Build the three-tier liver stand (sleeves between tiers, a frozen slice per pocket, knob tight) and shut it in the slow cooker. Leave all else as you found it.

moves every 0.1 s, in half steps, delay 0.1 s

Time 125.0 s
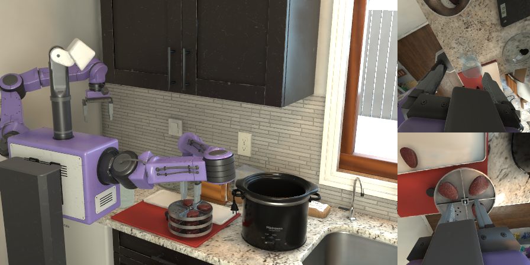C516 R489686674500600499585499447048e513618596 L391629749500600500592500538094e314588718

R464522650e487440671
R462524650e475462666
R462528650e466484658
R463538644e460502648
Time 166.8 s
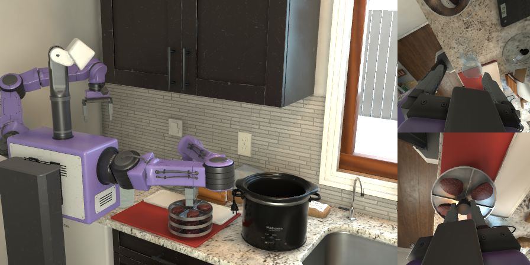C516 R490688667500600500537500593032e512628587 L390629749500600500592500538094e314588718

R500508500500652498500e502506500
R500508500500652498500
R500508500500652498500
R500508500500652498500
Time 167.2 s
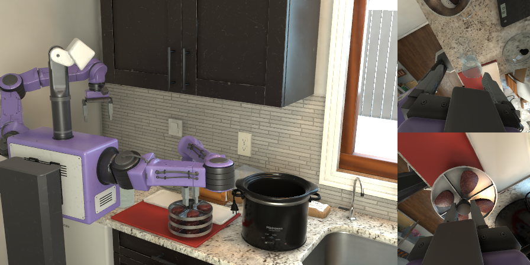C516 R490688667500600500593500535032e513628587 L391629749500600500592500538094e314588718

R500508500500652498500
R500508500500654498500
R500508500500654498500
R500508500500654498500
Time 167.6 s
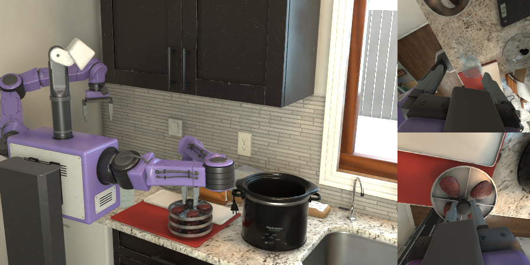C516 R490688667500600500589500455032e512628587 L391629749500600500592500538094e314588718

R500508500500648498500
R500500502500486500500
hold
hold
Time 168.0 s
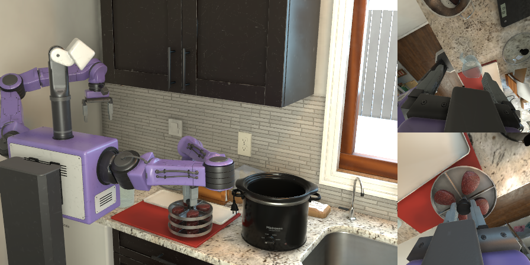C516 R490688667500600500569500427032e512627587 L391629749500600500592500538094e314588718

hold
hold
R500500498
hold
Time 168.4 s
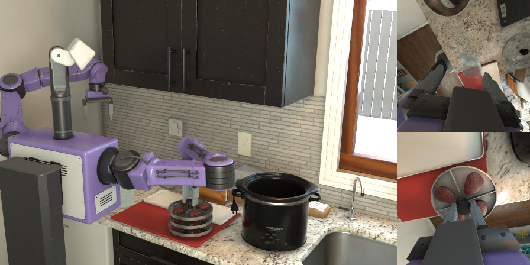C516 R490688668500600500581500441032e512628587 L391629749500600500592500538094e314588718

hold
R500504498500502500500
R500508498500510500500
R500508498500524500500
R500508498500540500500
R500508500500552500500
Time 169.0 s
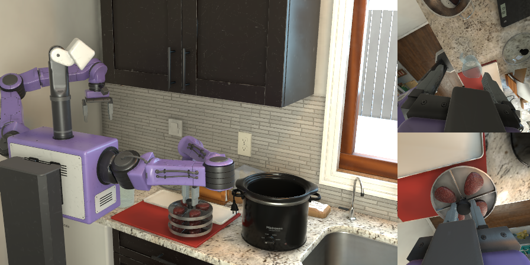C516 R490688668500600500579500438032e512628587 L391629749500600500592500538094e314588718

R500508500498556500500
R500508500498554500500
R500508500498550500500
R500508500500540500500
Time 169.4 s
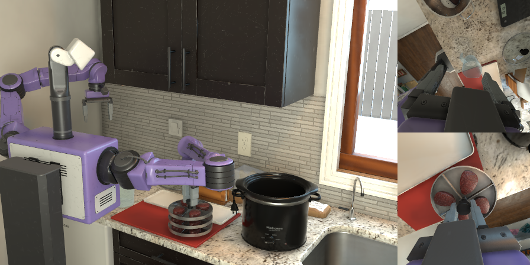C516 R490688668500600500560500420032e513627587 L391629749500600500592500538094e314588718

R500508500500532500500
hold
hold
hold
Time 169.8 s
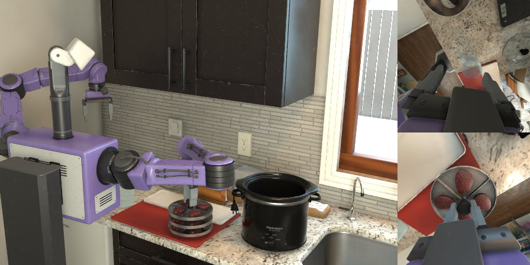C516 R490688668501600500549500413032e513627587 L391629749500600500592500538094e314588718

R502508500500508502500
hold
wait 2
R502494500
R500476500
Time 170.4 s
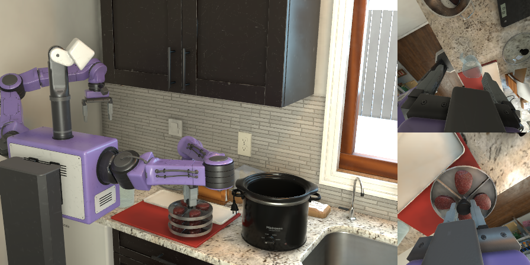C516 R490688668500600500548500412032e512627587 L390629749500600500592500538094e314588718

R496442504
R492404508
R491372513
R495350514
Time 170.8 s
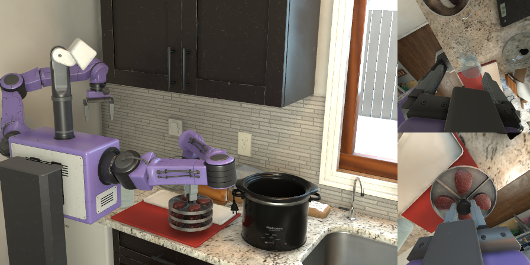C516 R490678668499600499545499411032e513624588 L391629749500600500592500538094e314588718

R509344512e499462516
R524346509e497462514
R546356502
R564366497
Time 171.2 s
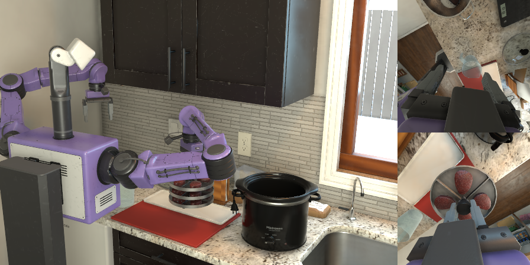C516 R493656670499600498545499411032e512618590 L391629749500600500592500538094e314588718

R582376490
R595388485
R609404480
R619418478
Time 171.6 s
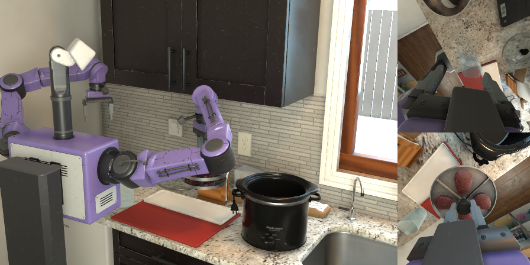C516 R507639668499600499546499411032e511614590 L391629749500600500592500538094e314588718

R629434473
R633446471
R637460469
R639472469
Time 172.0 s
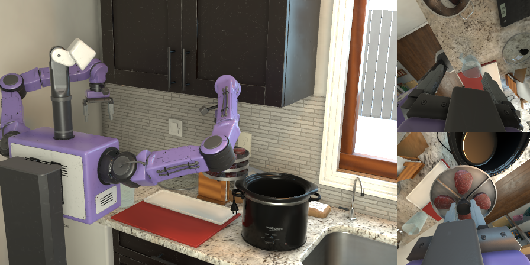C516 R528631664499600499546500411032e511612590 L391629749500600500592500538094e314588718

R639484471
R639494471e501486528
R637510473e502486534
R635522475
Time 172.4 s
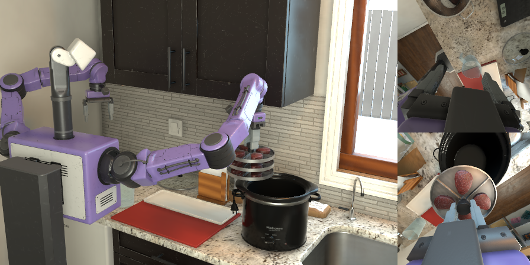C516 R550631660499600500546501411032e511611594 L391629749500600500592500538094e314588718

R621538480
R603548487
R570558492
R538564498
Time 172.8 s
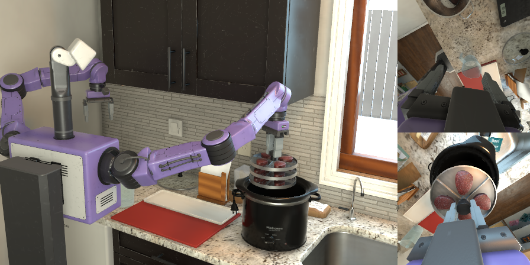C516 R568639657499600500546500411032e512611601 L391629749500600500592500538094e314588718

R514572499
R500582498
R496592498
R496602498
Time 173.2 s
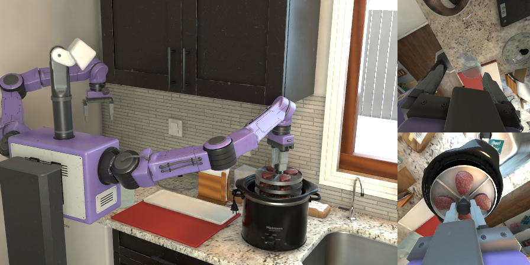C516 R570653657500600500545500411032e513617598 L391629749500600500592500538094e314588718

R496604500
R496600500
R494582500
R494564498
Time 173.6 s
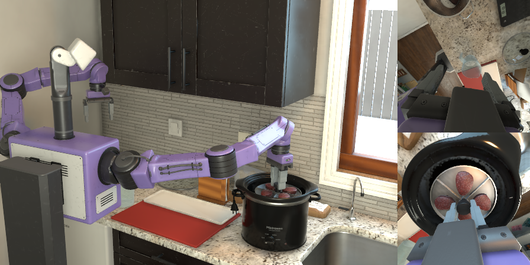C516 R570671657500600500546500411032e514622595 L391629749500600500592500538094e314588718

R494544500
R494530500
hold
R496502500
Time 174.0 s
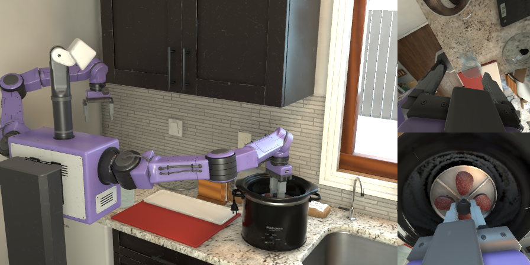C516 R570678657500600500546500411032e514624594 L391629749500600500592500538094e314588718

hold
hold
hold
R498492500500500500500
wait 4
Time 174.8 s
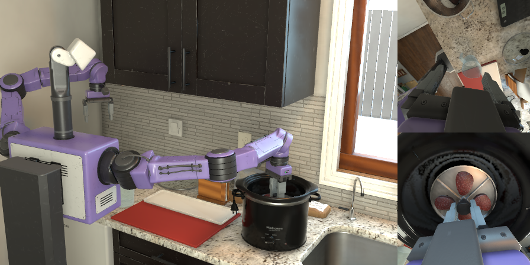C516 R570678657500600499546500411032e514624595 L391629749500600500592500538094e314588718

hold
hold
hold
R498498500500500500514
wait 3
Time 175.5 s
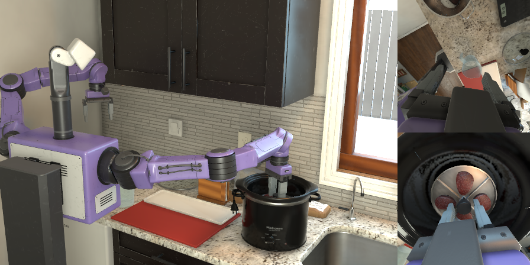C516 R569677657500600500546500411046e514623595 L391629749500600500592500538094e314588718

hold
R500502498
hold
hold
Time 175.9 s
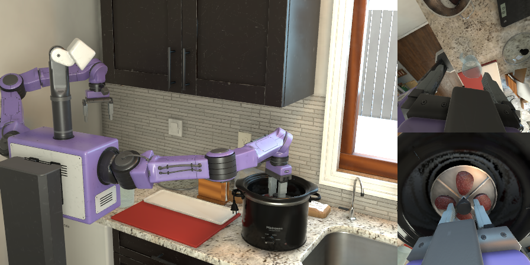C516 R570678657500600499546500411046e514623595 L391629749500600500592500538094e314588718

hold
hold
R500498500
R500492500
R498480502502500500500
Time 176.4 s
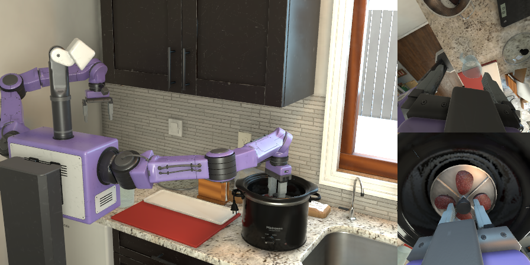C516 R569677657500600499546500411046e514623595 L391629749500600500592500538094e314588718

R492454508504496496500
R483428519506492492520
R466416542509486486500
R447416565511482481500
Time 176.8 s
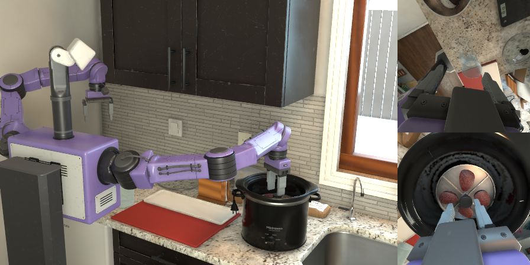C516 R567668660503600502549500413066e513622593 L391629749500600500592500538094e314588718

R430430586513480477500
R419444596515478477500
R411462605517478477500
R409474607519476477500
